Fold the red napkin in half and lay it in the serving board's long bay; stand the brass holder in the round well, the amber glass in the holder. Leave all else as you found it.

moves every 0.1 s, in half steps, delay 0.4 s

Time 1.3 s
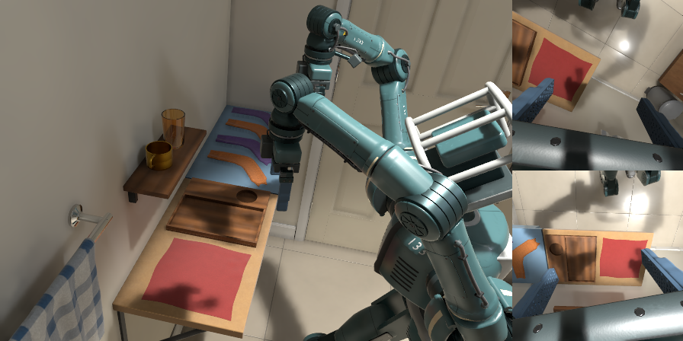C535 R545625495500600500507500400110e601605531 L525638430500600500508500400110e579605382

hold
B501498499
B504494495
B507488490
B511482484
B514477480
B516472476
B518468473
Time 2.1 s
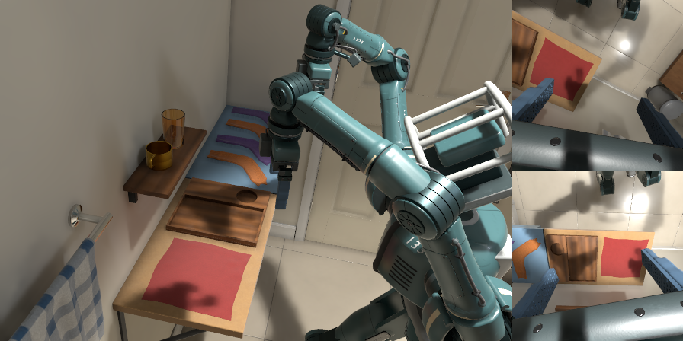C535 R545625496500600500507500400110e600605533 L525638431500600500508500400110e578605384

B520466471
B521465470
B522464469
B521464470
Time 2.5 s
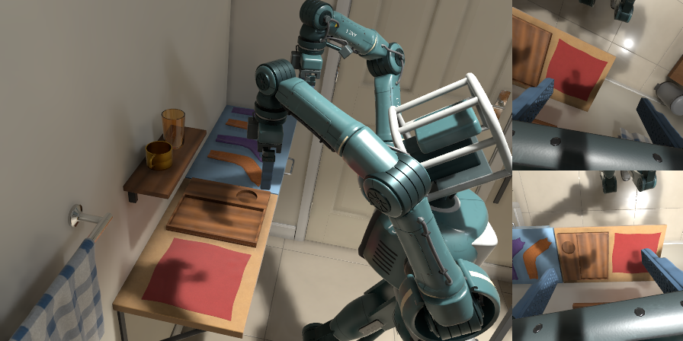C535 R542625512500600500500500400110e600605543 L517638449500600500501500400110e569605396

B519466471
B517469474
B516473477
B514477480
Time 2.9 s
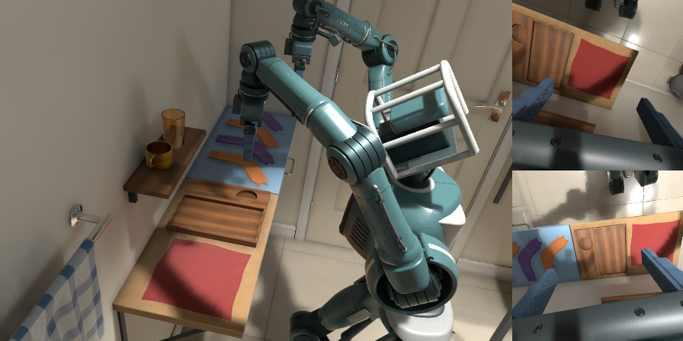C535 R539625535500600500491500400110e600605560 L509638474500600500492500400110e556605416

B511483484
B507488490
B504494495
hold
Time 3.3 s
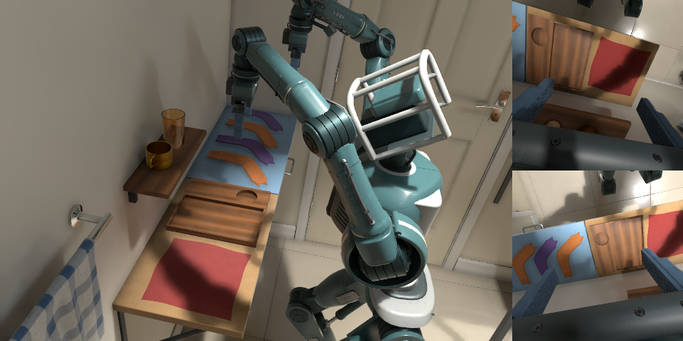C535 R539625555500600500483500401110e602605575 L504638496500600500484500401110e546605436

hold
hold
hold
hold
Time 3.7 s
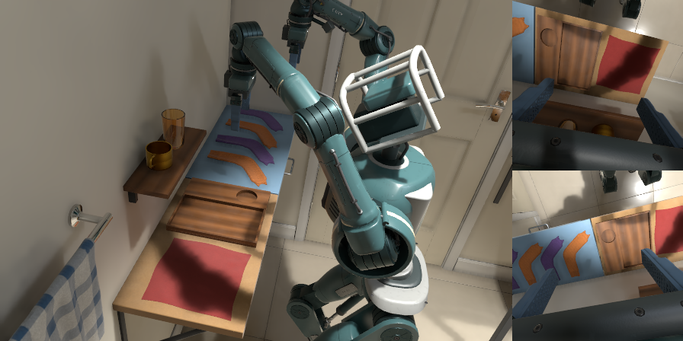C535 R539625561500600500481500402110e603605582 L503638504500600500482500402110e542605444

hold
R501502502500500500460 L499502498500500500460
R503512510500500500460 L495508496501500502460
R505526521500500503460 L491518491501500504460
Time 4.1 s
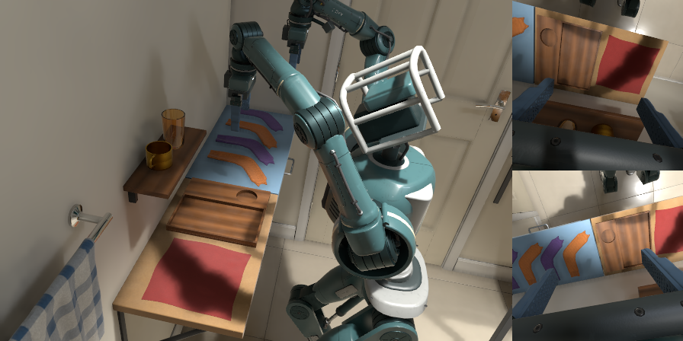C535 R539625561500600500481500402110e603605581 L503638503500600500482500402110e542605444

R508548539501500504460 L484534485500500507460
R513568555502502506460 L478548479503500510460e484500457
R515578565502502506460 L471556477504500512460e481504450
R517582567502500506466 L470558475502502513462e478508452
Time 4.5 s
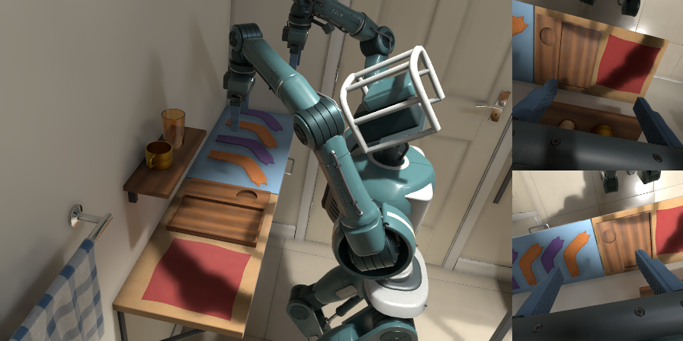C535 R539627562500600500481500402091e603606582 L502639503499600500482500402096e542605443

R518584569502500506500 L471558474502502513500e476510453
R516584570502500506500 L471558474504502512500
R516584570502502506500 L471560474504500512500
R517582567502502506500e532594541 L470558475502500513500
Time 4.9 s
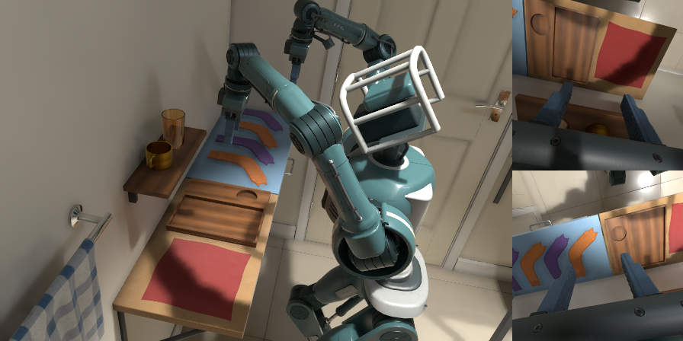C535 R542639573496600501480500402060e610616593 L498648499492600502481500402064e539605435

R516574560502500506500e532580526 L474552477501500512500
R514564554502500506500e519590526 L478544479503502510500
R511556546e497602527 L481540481501500509500e488510477
R507542534501500502500e491580519 L486530488500500507500e484514482
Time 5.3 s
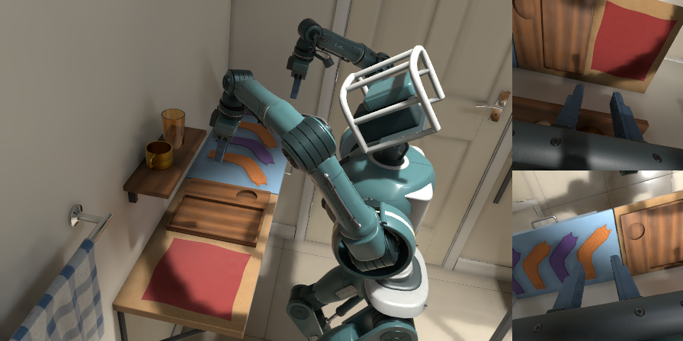C535 R546660590490600502479500402035e616635606 L490663493481598504480501402035e535607425

R504530522 L489522491501500504500e487512485
R507524520503502500500 L491518491502500503500
R510524520501502502500 L491518491501500504500
R507526520 L491518491501500504500
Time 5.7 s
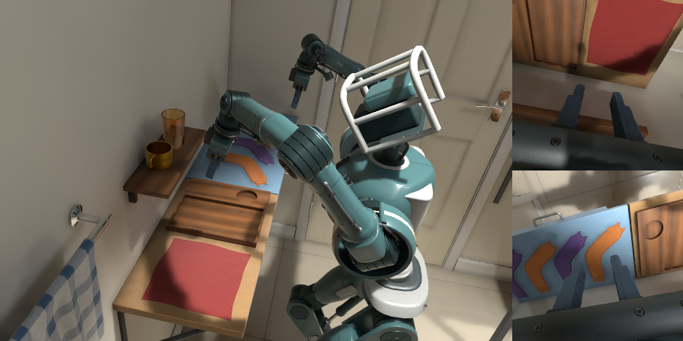C535 R549674600486599502480499402035e620656612 L486672489474597505480500402035e533608420

R504528519501500502500 L490518493501500504500
R501538509502500503500 L485528486502502506500
R499546491502500506500 L479540481501502509500
R488544457 L480542480501500509500e482522479
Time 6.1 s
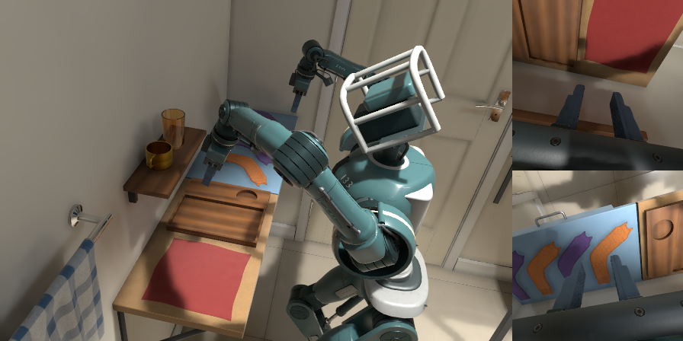C535 R550679605485599503479500402035e625656611 L484677487471596506480500402035e531610418

R478534422501500504500 L481536484501500509500e480522480
R472530404501500504500 L482534486502500506500e481522481
R473528398501502504500 L484534485502500506500e480524480
R473528398501502504500 L484534485501500509500e484522482
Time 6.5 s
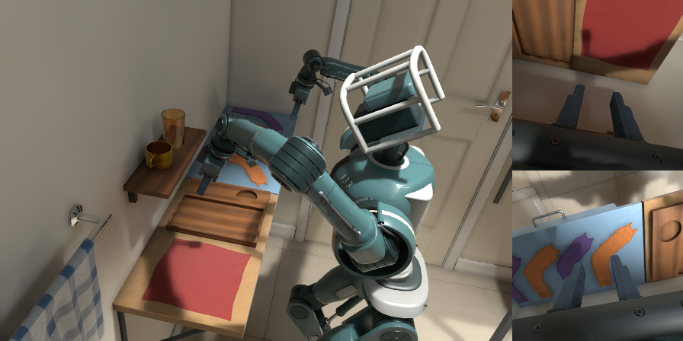C535 R550688605482598504479500402035e632653608 L480683484466594508479500402035e530612415

R471528400e374604527 L483532487501502509500e485522483
R470528398499500506500e354604510 L483534487500502507500e481528481
R469524396e355570491 L482532486502500506500e479534478
R472526394501500504500e363536478 L484534485502500506500e480536475
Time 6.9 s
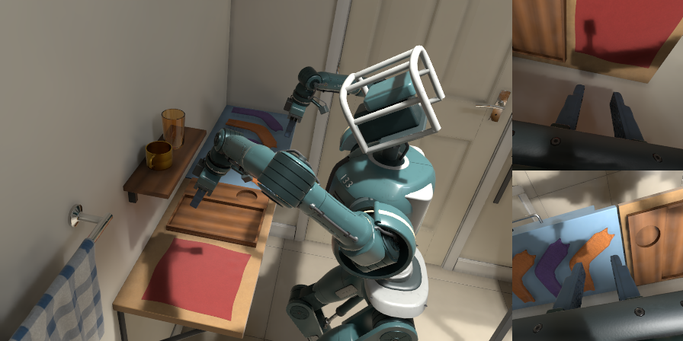C535 R545695584480598505478501402035e623659612 L476691480461592509479501402035e526617411

R472526394e372510470 L484532485503500508500e484530482
R472528397501502504500e377494461 L484534485501500509500e484530482
R472526397e386480452 L485532486500500507500e484534482
R474526396498500504500e392470443 L484532485502500506500
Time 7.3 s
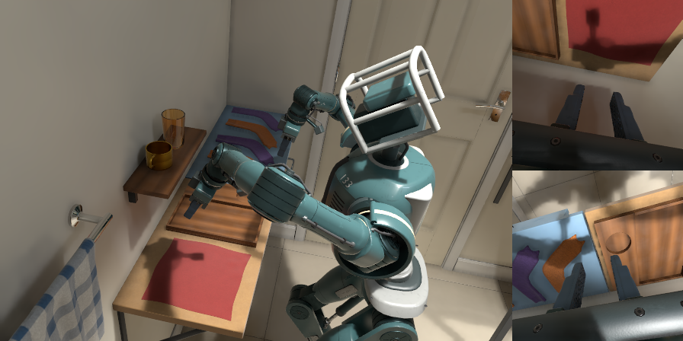C535 R538701562477597505478500402035e594678615 L472698478456589510478500402035e522623407

R474528396498500504500e398460431 L484534485503502508500
R474528396501500504500e404452426 L485534486501502509500e489530485
R471528395501500504500e410448414 L485532486500500507500e486542481
R472528397e420472407 L482532486502500506500
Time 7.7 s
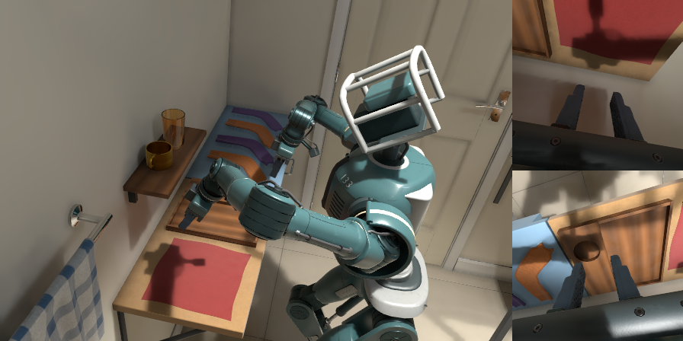C535 R532707539474596507477501403035e566678606 L469705474451587511478500402035e518630403

R474528396498500504500e429494399 L482532486503500508500
R474528396498500504500 L484534485501500509500e493534483
R474526396498500504500 L484534485500502507500e490544480
R472528394 L485532486502502506500e493538483
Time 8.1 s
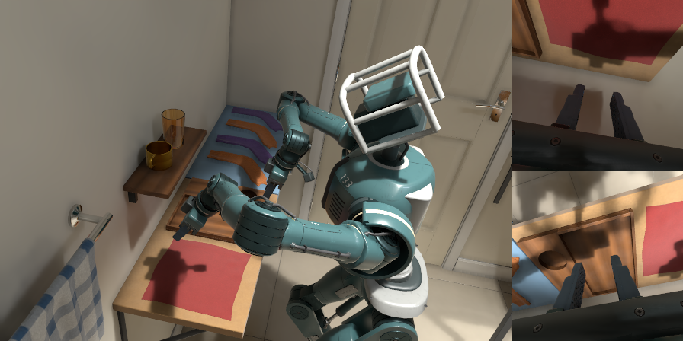C535 R527712520471595508477501403035e545668590 L466712472447584512478500403035e516637399

R473530398500500503500 L483532487502500506500
R475536407 L484538495502500506500
R473544416498500501500 L481544504501500504500
R474554430 L483550517500500503500
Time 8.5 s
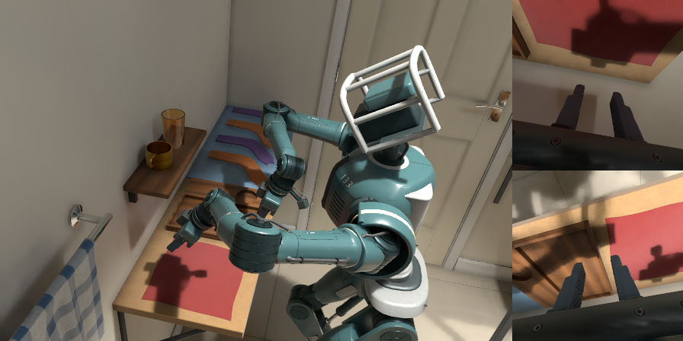C535 R521719494468595508477501403035e531667567 L462720468442581514477500403035e514645396

R474560440 L482554526
R474562447 L483554527
R475560452 L483552527
R481548464e505534466 L486540522
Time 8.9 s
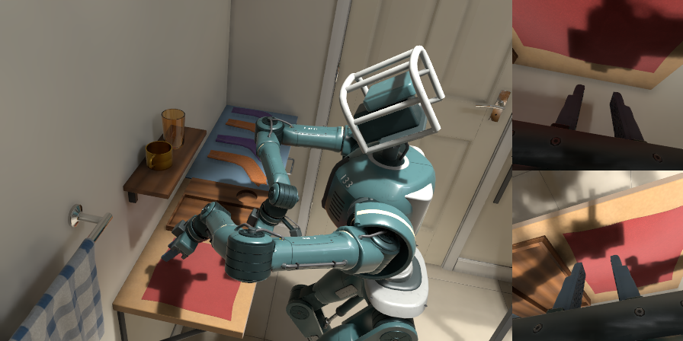C535 R515726477467594509477501403035e526671546 L458727467439578515477500403035e512651396

R488530477e506536481 L493526515
R493514488e504524492 L498512507
R498504497498500501500
hold
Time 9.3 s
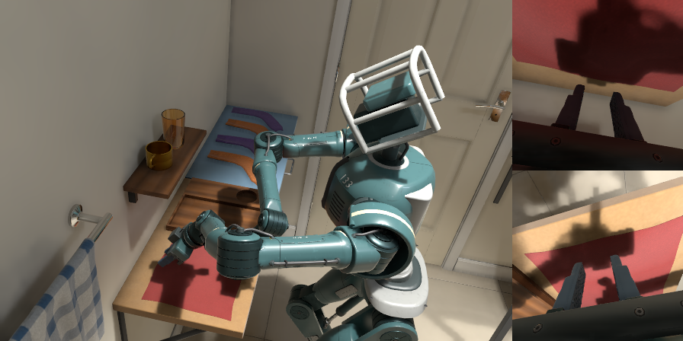C535 R510739465467594509477501403035e526678534 L454739473439578514477500403035e507659403

hold
R500502500
R492510503500498500500 L496506498502498499500
R484518505500496500500 L492514496503496500500
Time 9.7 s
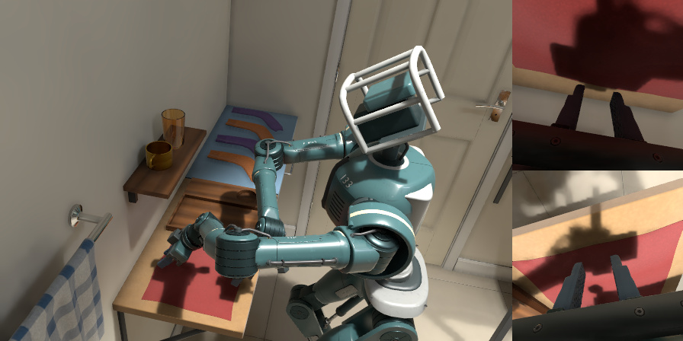C535 R508743462467594508477500403035e526683531 L453743475439578514477500403035e506661406

R484522505500496500500 L492518496501496502500
R488522504500496500500 L495518496
R496520501 L498516497500498500500
R498516501 L499514498
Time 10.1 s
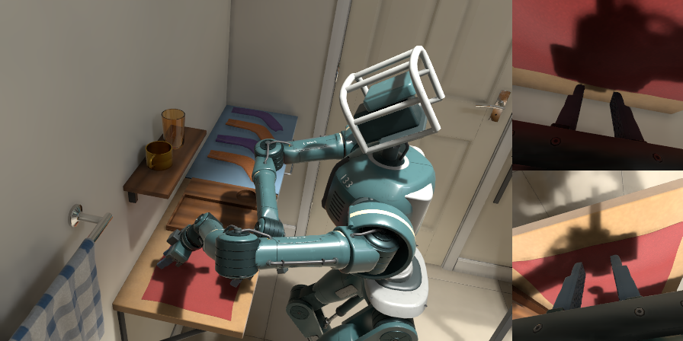C535 R507744462466594508478500402035e526683532 L453743474439578514478500402035e506662406

R500510500 L500510500
R500510500
R500508500
hold
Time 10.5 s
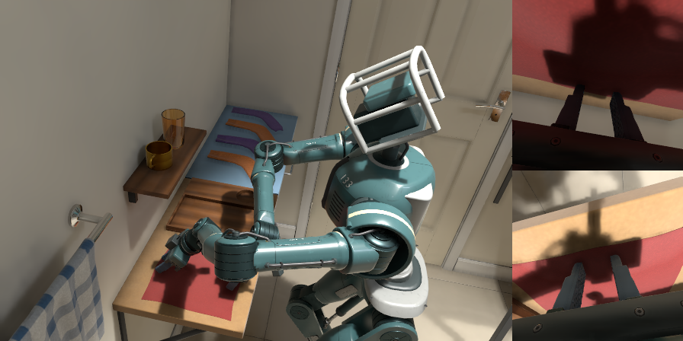C535 R505749463466594507480500402035e527685533 L452747474438577513480501402035e506664407

hold
R500508500500500497490 L500508500500500497490
R500506500500500497490 L500508500500500497490
R500506500500500500490 L500508500500502497490
R500506500500500500490 L503508500502502499490
R500506500499500498490 L503508500502500499490
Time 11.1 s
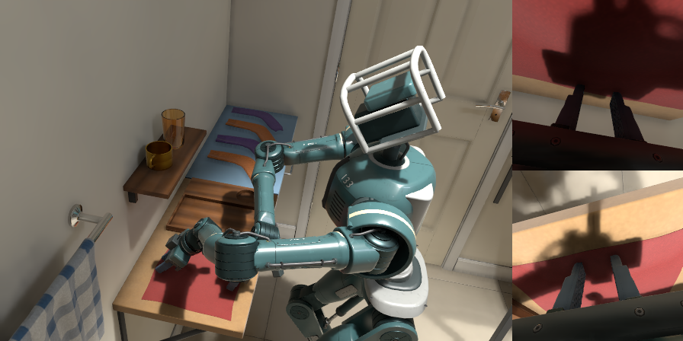C535 R505749463466594507480500402035e527685532 L452747474438577513480500402035e506665407

R500506503500500497492 L501506502500500497492
L501508502
R500506503500500500497 L501508502499500498497
hold
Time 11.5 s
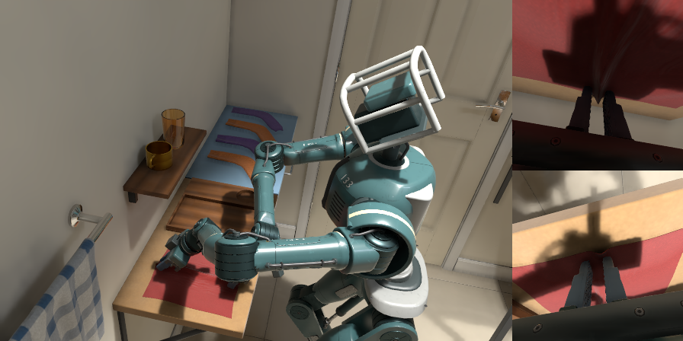C535 R505749462466594507480500402015e527685532 L451747473438577513480500402014e506665407

R498504501500500500507 L501508502502500499505
hold
hold
R500506503502500499495 L500508500499500498495
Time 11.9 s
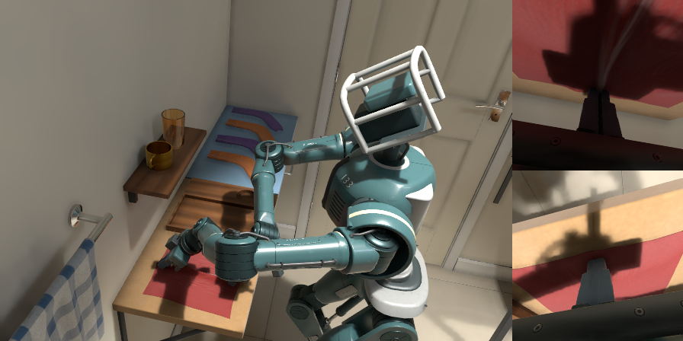C535 R505749463466594507480500402000e527685533 L452747473438577513480500402002e506665407

hold
R500506500
hold
hold
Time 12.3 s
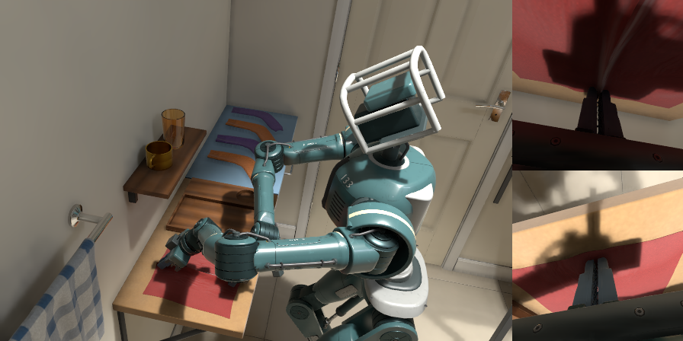C535 R505749462466594506480500402003e527685533 L452747474438577513480501402004e506665407

hold
R500502500500500500535
R500496500
R500486503499502498500
R500476503499504498500
R498478501
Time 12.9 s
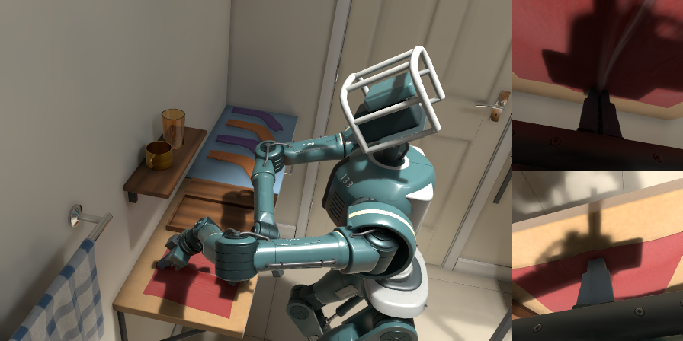C535 R505749463466594507480500402000e527685532 L452747474438577513480500402002e506665407

R500484500500502500500
R500490500
hold
hold
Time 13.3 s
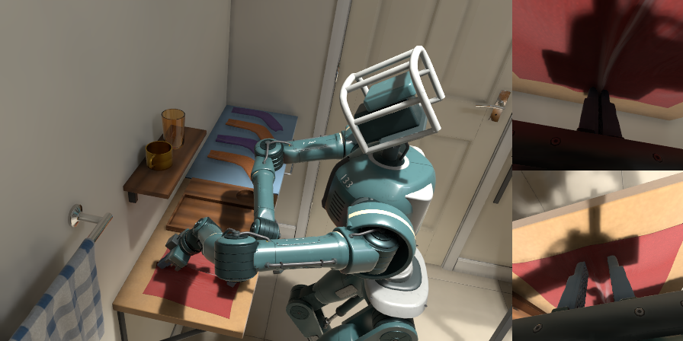C535 R505746463467594507479500402032e526683533 L452747474438577513480500402002e506665407

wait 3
R497502500
hold
R500502500
hold
hold
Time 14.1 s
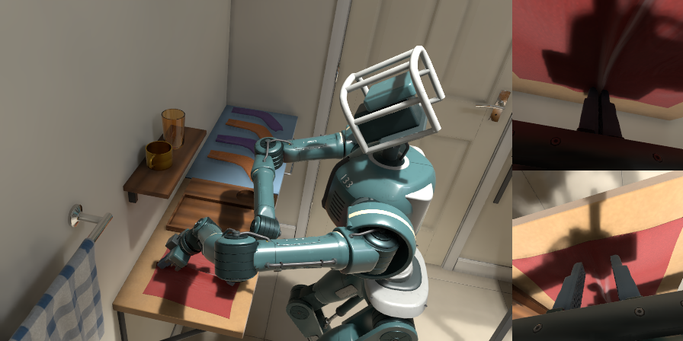C535 R505744463467594507478500402035e526682533 L452747474438577513480500402002e506665407

R497502500
R491510501500498500500
R488518504
R489522505502496499500
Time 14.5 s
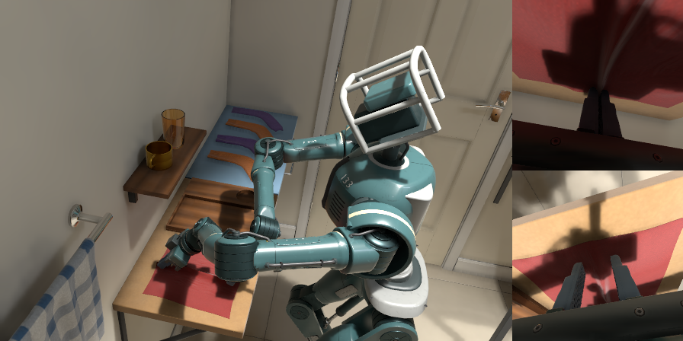C535 R505744463467594507478500402035e526682533 L452747474438577513480500402002e506665407

R492522503
R496520501
R497516500
R498514501
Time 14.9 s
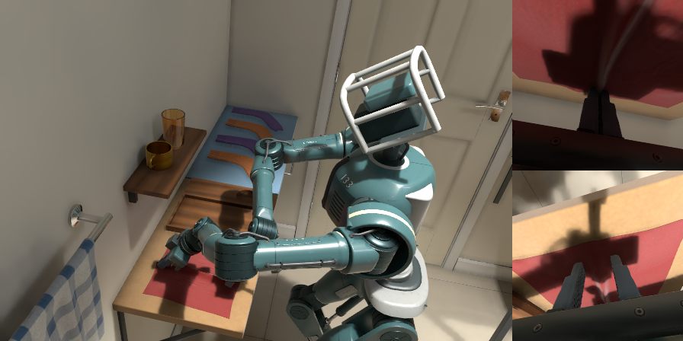C535 R503746463467594507479500402035e526683533 L452747474438577513480500402002e506665407

R498512501500500500500
R498510501
hold
hold
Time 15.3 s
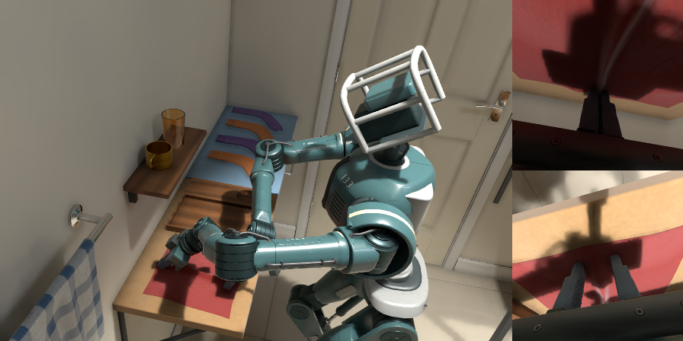C535 R503749464467594507480500402035e527684533 L452747474438577513480500402002e506665407

R497508500502500499490
R497508500502500499490
R498508501500500500490
R500508503500500500492
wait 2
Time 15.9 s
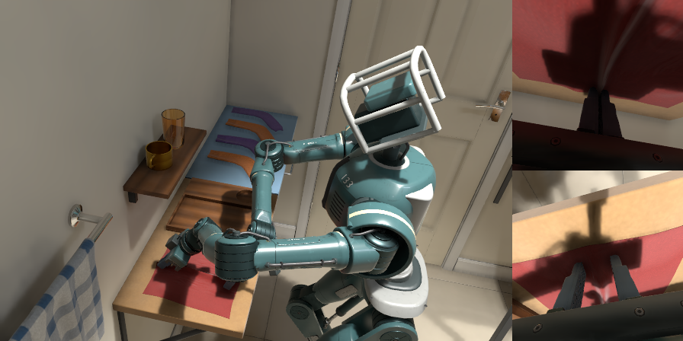C535 R503749463466594507481500402030e527684533 L452747474438577513480500402002e506665407

R500510503502500499491
R500508503502500499491
R500508503502500499497
hold
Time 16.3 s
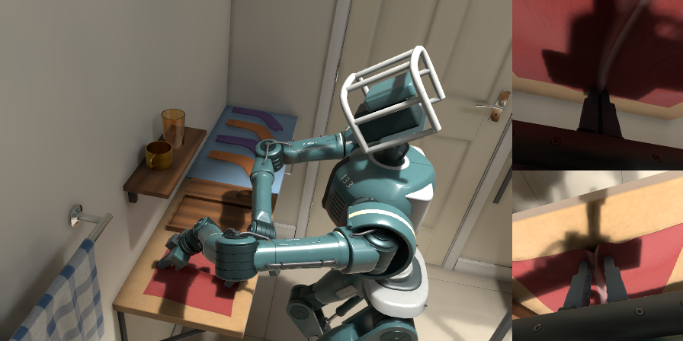C535 R502749463466594506481500402018e527684533 L452747474438577513480500402002e506665407

R500510500499500498503
hold
R500508500500500500495
hold
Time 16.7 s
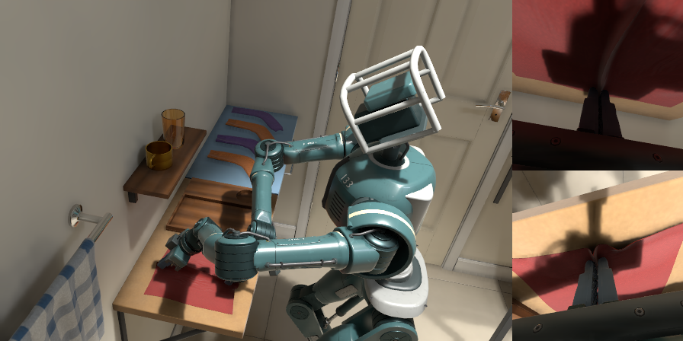C535 R502749464466594507481500402004e527684533 L452747474438577513480500402002e506665407

hold
hold
hold
hold
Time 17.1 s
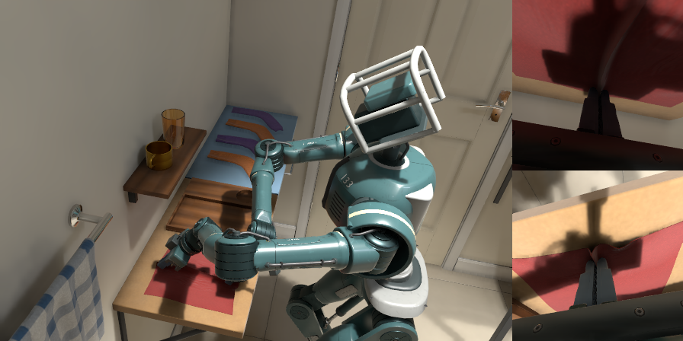C535 R502749464466594507481500402002e527684533 L452747474438577513480500402002e506665407

R499504498 L500504500
R500496497499500498500 L500500500
R502482499 L502488499500500497500
R503462500499500498500 L502472499
R503442500 L502448499
R504432499 L503434500
R504422499 L504424499
R506420501 L504422499
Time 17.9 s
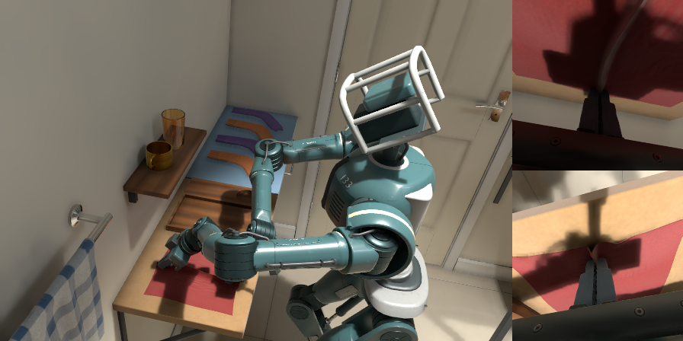C535 R503748463466594507481500402002e526683533 L452746474439578513480500402002e506664406

R507422502 L504422502
R507428510 L507428510
R509446526 L509444526e505464516
R510464545e500490544 L510462545
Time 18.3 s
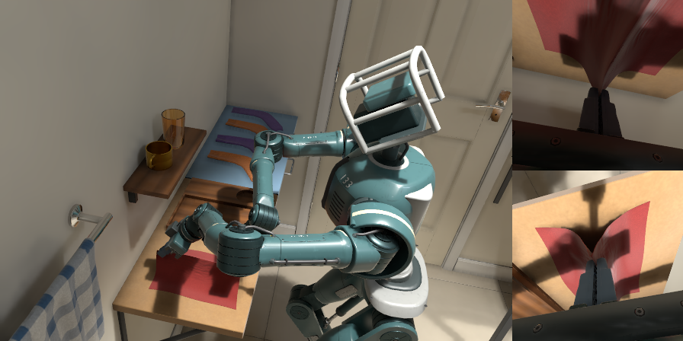C535 R503733463467594506481500402002e525676534 L452732473439578513480501402002e508656403

R513482565 L511482563
R514496577 L512496575
R514500577 L515502575
R513500569 L513502569
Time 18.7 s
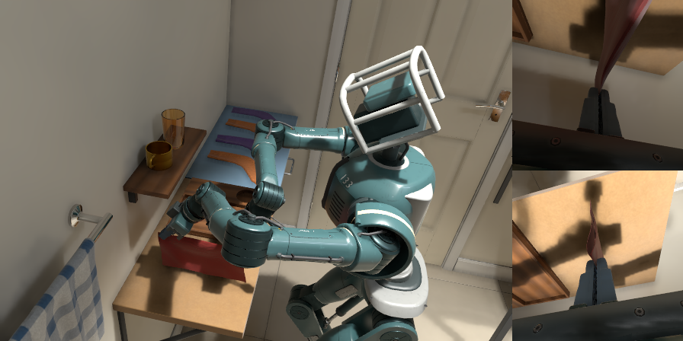C535 R505718466467594506481500402002e525668537 L454717476439578513480501402002e510647403

R509500550 L510500552
R505502531502498499500 L506500532
R503502515 L503500515
hold
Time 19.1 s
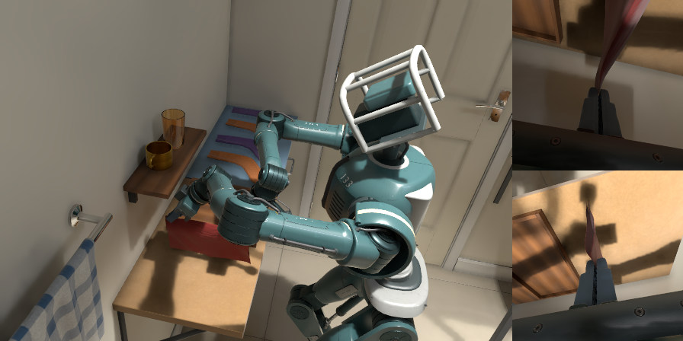C535 R508715481467594506481499402002e526668552 L457715491439578513480500402002e507646416

R500500500
hold
hold
hold
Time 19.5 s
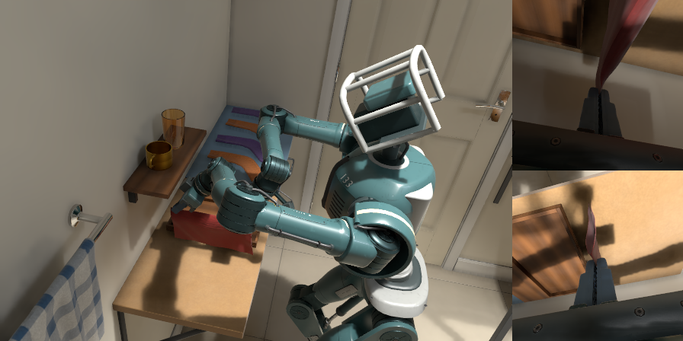C535 R510715489467594506482500402002e528668560 L459715499439578513480501402002e507647423

hold
hold
hold
hold
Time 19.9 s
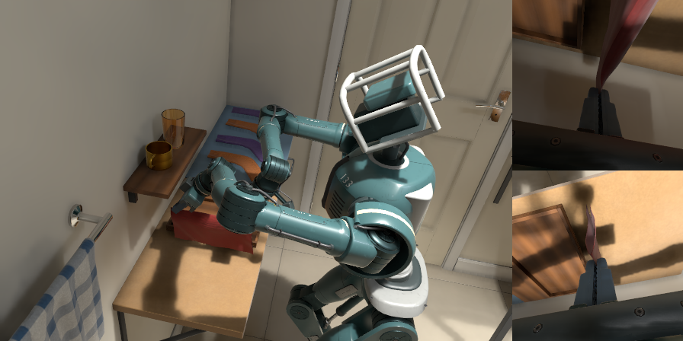C535 R510715489467594506482500402002e528668560 L459715499439578513480501402002e507647423

hold
hold
hold
R499502513 L498504511500498500500
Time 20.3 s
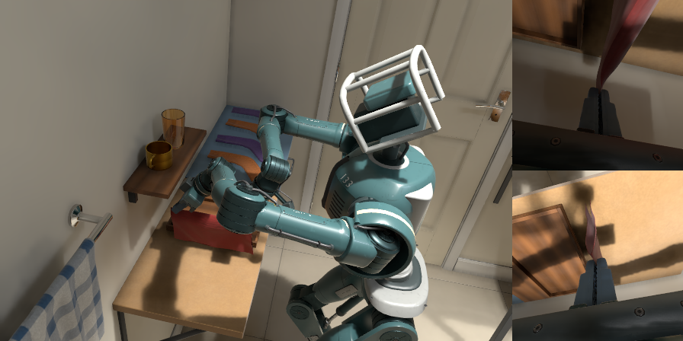C535 R510715489467594506481500402002e528668560 L459715499439578513480501402002e507647423

R498506528 L499508526
R499514550500500503500 L501514549498498501500
R501520566 L500518564
R501524573 L501520573500498500500
R501526573 L504522574
